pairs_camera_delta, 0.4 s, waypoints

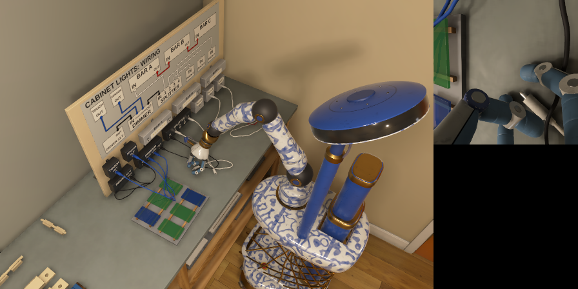R -132 116 1669, -49 76 43, 71 7 70, 38, tips 0 28 103, 23 13 146, -22 13 146. Base. Camera 1360, 0 -65 -76

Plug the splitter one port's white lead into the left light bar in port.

position x=+48 y=-21 z=+19 rotation rx=-0.1 ry=+0.1 rz=-0.1 grip=+1 thumb thumb_x=+0 thumb_y=+0 thumb_z=+0 index index_x=+0 index_y=+1 index_z=+0 middle middle_x=+0 middle_y=+0 middle_z=+0 | base forward=+0 left=+0 turn_left=+0.0
